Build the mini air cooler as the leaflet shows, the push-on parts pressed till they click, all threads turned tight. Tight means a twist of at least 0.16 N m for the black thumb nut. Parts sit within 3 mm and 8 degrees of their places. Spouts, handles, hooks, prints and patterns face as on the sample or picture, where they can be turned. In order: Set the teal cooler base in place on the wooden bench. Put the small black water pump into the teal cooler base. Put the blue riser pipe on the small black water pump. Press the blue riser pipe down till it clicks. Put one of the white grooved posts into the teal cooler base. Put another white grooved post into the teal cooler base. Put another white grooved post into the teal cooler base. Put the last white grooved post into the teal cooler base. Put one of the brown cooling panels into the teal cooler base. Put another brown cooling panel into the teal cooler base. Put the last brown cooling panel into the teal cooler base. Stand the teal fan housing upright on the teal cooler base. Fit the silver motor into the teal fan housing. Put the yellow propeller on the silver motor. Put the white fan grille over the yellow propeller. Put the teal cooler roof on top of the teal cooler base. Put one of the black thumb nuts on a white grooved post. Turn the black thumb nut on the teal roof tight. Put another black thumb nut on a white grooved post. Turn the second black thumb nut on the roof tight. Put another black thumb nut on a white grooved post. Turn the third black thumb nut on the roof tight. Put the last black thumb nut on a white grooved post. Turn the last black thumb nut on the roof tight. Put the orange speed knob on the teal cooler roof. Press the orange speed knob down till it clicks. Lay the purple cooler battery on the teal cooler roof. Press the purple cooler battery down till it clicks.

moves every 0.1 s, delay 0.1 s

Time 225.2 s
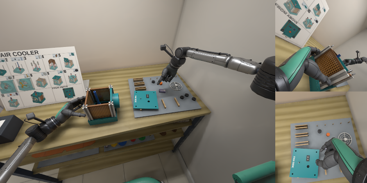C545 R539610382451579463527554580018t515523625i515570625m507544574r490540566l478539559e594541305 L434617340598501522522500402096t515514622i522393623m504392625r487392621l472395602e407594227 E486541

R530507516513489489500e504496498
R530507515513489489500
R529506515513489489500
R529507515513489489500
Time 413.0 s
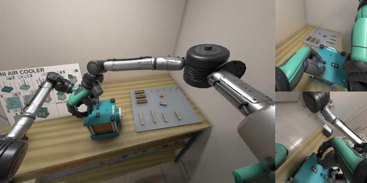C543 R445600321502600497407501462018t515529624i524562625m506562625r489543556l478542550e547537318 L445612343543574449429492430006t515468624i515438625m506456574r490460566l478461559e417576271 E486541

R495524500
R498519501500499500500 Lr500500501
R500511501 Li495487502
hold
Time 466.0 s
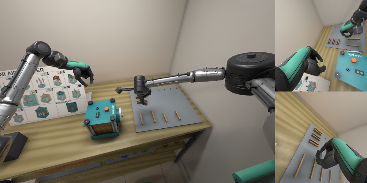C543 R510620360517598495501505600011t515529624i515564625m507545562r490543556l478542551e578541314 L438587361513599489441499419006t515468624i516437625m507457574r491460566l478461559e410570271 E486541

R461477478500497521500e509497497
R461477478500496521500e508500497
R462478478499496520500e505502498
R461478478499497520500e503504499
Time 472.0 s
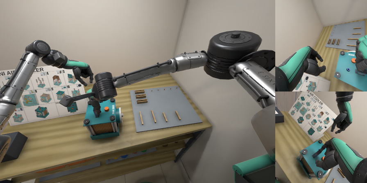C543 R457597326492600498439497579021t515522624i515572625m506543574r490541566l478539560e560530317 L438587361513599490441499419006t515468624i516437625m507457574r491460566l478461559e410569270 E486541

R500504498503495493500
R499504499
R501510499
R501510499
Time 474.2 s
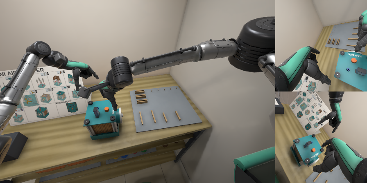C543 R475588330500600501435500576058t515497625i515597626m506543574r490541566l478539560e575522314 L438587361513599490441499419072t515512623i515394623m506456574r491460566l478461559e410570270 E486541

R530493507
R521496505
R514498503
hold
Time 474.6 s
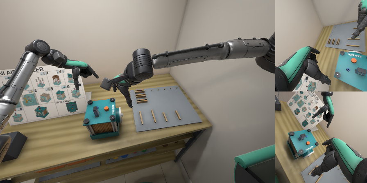C543 R487585333500600501435500576072t515488623i515606624m506543574r490541566l478539560e588522309 L438586361513599490441499419072t515512623i515394623m506456574r491460566l478461559e410569271 E486541

hold
hold
hold
hold
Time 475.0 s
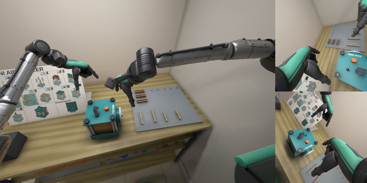C543 R489585333501600500435500576072t515488623i515606624m506543574r490541566l478539560e589522308 L439586361513599490441499419072t515512623i515394623m506456574r491460566l478461559e410569271 E486541

R503503504499499501500e502497499 Le501495497
R505507509498497502500
R509514517496494503500
R513525523494491504500
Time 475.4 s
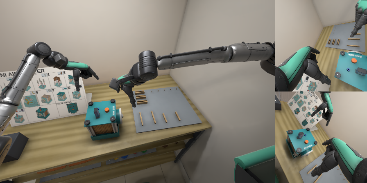C543 R490588336499600499433500574072t515488623i515606624m506543574r490541566l478539560e590523308 L438588361513599490441500419072t515512623i515394623m506456574r491460566l478461559e410570271 E486541

R516531532492488505500
R519535538491486506500
R520536541491486507500
R520536541492486507500
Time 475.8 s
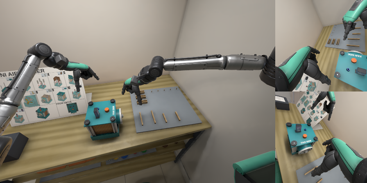C543 R496601349494599486421504561072t515488623i515606624m506543574r490541566l478539560e593531307 L438589361513599490441499419072t515512623i515394623m506456574r491460566l478461559e410570270 E486541

R520536540492485507500
R520536539491485507500
R517533536492487507500
R514528530494489506500
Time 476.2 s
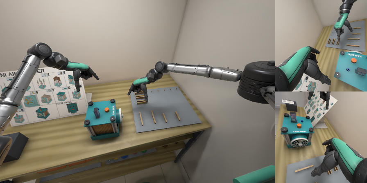C543 R504616364489595471410503544072t515488623i515606624m506543574r490541566l478539560e588545310 L438588361513599490441499419072t515512623i515394623m506456574r491460566l478461559e410570270 E486541

R510520522496492504500
R507512513498495502500
R504505506
R502501502500499500500
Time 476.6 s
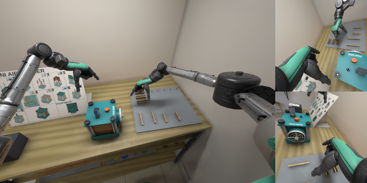C543 R507623371487593465406500535072t515488623i515606624m506543574r490541566l478539560e576554312 L438589361513599490441499419072t515512623i515394623m506456574r491460566l478461559e410570270 E486541

R501500500
hold
hold
hold
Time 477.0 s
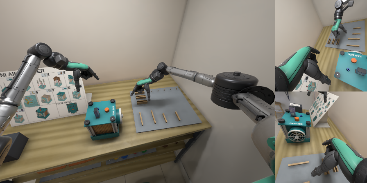C543 R507623372487593464406500534072t515488623i515606624m506543574r490541566l478539560e574555313 L438588361513599490441499419072t515512623i515394623m506456574r491460566l478461559e410570270 E486541

hold
hold
hold
hold
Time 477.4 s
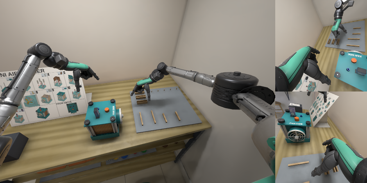C543 R507623372488593465406500534072t515488623i515606624m506543574r490541566l478539560e574555313 L438588361513599490441499419072t515512623i515394623m506456574r491460566l478461559e410570270 E486541

hold
hold
hold
hold
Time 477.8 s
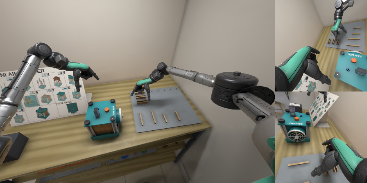C543 R507623372488593465406500534072t515488623i515606624m506543574r490541566l478539560e574555313 L438588361513599490441499419072t515512623i515394623m506456574r491460566l478461559e410570270 E486541

done
